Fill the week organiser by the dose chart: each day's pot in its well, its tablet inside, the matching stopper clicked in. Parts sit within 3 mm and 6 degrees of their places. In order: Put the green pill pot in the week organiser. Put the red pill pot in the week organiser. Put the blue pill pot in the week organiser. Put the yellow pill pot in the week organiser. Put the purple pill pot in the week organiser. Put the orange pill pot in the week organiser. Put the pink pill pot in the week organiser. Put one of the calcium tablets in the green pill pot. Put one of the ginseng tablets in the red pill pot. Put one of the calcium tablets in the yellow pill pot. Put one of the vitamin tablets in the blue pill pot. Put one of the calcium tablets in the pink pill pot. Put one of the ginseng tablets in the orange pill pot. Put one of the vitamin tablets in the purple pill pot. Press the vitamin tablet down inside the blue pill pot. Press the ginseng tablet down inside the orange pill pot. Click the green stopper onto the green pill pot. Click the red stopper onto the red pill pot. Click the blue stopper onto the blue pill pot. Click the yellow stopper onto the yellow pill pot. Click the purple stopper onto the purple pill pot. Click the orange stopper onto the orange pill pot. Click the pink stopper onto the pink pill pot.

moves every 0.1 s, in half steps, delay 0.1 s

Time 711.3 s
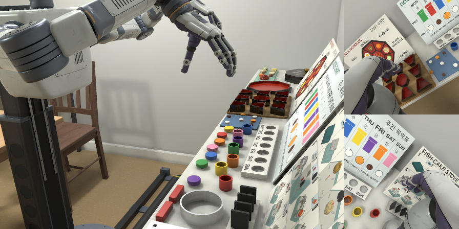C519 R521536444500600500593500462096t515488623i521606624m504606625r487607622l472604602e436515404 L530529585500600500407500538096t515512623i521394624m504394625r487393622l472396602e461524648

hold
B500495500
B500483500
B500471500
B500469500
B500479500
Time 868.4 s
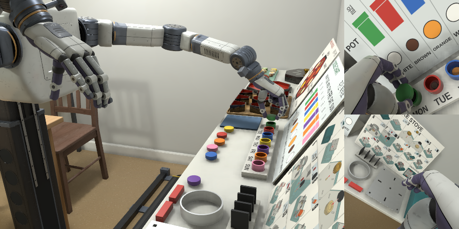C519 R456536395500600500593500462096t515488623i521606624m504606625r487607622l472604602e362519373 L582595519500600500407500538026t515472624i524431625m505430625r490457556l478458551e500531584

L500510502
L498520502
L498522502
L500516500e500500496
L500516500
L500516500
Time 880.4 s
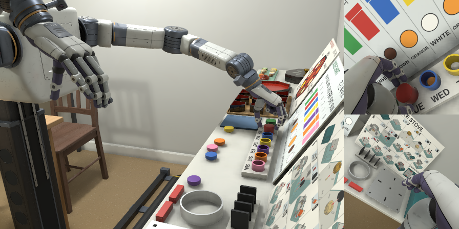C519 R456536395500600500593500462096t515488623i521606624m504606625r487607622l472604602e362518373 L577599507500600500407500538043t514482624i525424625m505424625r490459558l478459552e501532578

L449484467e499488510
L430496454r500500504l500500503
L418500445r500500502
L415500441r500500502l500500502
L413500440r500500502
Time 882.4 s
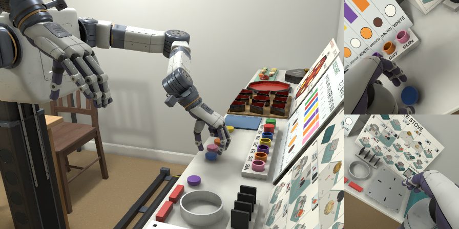C519 R456536395500600500593500462096t515488623i521606624m504606625r487607622l472604602e363519373 L525605472500600501407500538044t514483624i524424625m506424625r490460566l478461559e502537563

L500516500t501496500i500503500m500502500r500501500
Lt501485497i499507499m500506499r500500499l501500499
L500502500t500501500i500500501m500499500r500500501l501500500
Lt500498501i500503501m500503501
Lt500497500i500502500m500502500r500500501
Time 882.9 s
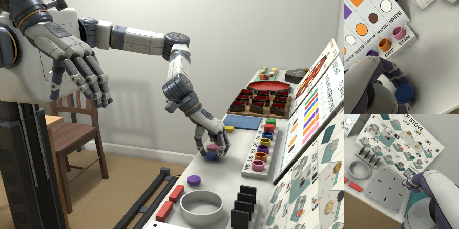C519 R456536395500600500593500462096t515488623i521606624m504606625r487607622l472604602e363519373 L525607472500600501407500538033t515475623i523428625m506427624r490460566l479461559e502538563

Lt502479494i499511497m500511497r500500497l500500498
Lt504465485i498518494m500517493
L500496502t504463484i498519494m499519493l500500497
L500476500t504463484i498520494m499520493r500500497l501500498e503480506
L504454502r500500497l501499498
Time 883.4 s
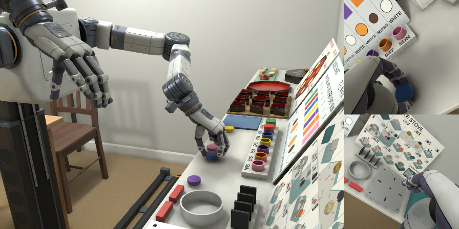C519 R456536395500600500593500462096t515488623i521606624m504606625r487607622l472604602e363519373 L525606473500600501407500538027t516472623i524430625m506430624r490460563l479460557e502538563

L519446510l501499498
L539454517m500519492r500500497l500500498
L566472530
L585490539t504463483r500499497l500500498
L593498544e500486526
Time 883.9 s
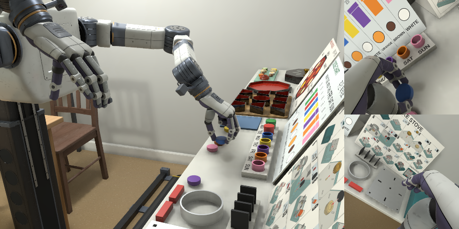C519 R456536395500600500593500462096t515488623i521606624m504606625r487607622l472604602e363519373 L535596477500600501407500538026t515472624i524431625m505430625r490460559l479460554e503532567

L593498544
L595496544r500499498l500499498
L595498544
L591500542
L587498540r499498499l500499500
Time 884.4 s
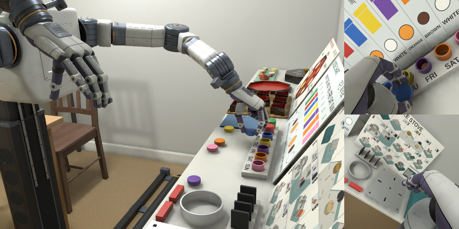C519 R456536395500600500593500462096t515488623i521606624m504606625r487607622l472604602e363519373 L560595489500600501407499538026t515472624i524431625m505430625r490459556l478459551e502530572

L570498532
L546498522
L523500512
Le500492500
L500500500
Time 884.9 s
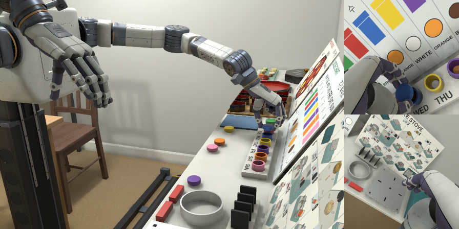C519 R456536395500600500593500462096t515488623i521606624m504606625r487607622l472604602e363519373 L573595495500600501407499538026t515472624i524431625m505430625r490457556l478458551e503530571

hold
L500502500
L500510500
L498518498498500500500
L498520498
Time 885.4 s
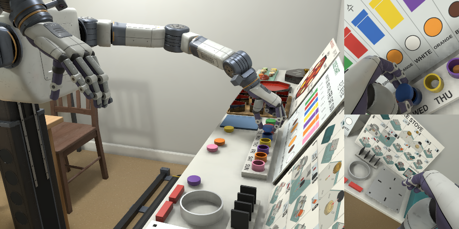C519 R456536395500600500593500462096t515488623i521606624m504606625r487607622l472604602e363519373 L573597495500600500407500538026t515472624i524431625m505430625r490457556l478458551e503531571

L500516500
L500516500
L500518500
L500520500
L500528502
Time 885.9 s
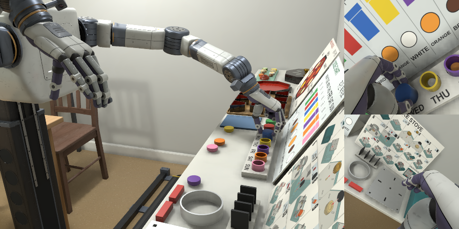C519 R456536395500600500593500462096t515488623i521606624m504606625r487607622l472604602e363519373 L573600495500600499407501538026t515472624i524431625m505430625r490457556l478458551e502533570

L500534502
L500540502
hold
L500536502
L500522502
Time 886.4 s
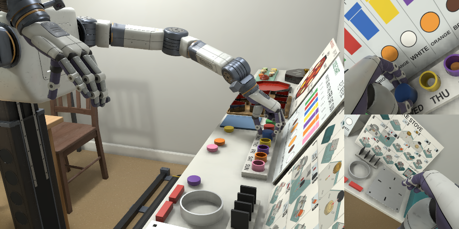C519 R455536396500600500593500462096t515488623i521606624m504606625r487607622l472604602e362519373 L573601495501600499407502538026t515473623i524432625m505431624r490457556l478458551e502534570

L500508502
L500500500
L500492500
L498488502
L500486500
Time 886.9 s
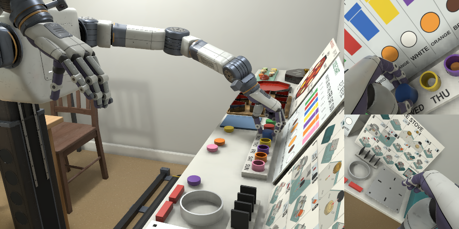C519 R456536395500600500593500462096t515488623i521606624m504606625r487607622l472604602e363519373 L573600495500600500407500538026t515473623i524432625m505431624r490457556l478458551e502533570

L500492500
hold
hold
hold
L500504500
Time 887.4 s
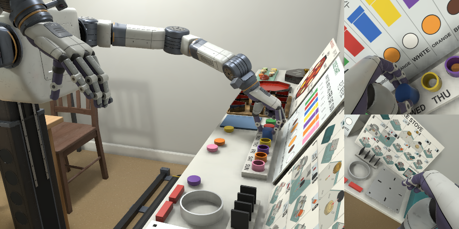C519 R456536395500600500593500462096t515488623i521606624m504606625r487607622l472604602e363519373 L573598495500600500407500538026t515473623i524432625m505431624r490457556l478458551e502532571

L500508500
L500510500
L500508500t503471489i498514496m500514495
Lt501490498i499505499m500505499
Lt500501500i500499500m500499500
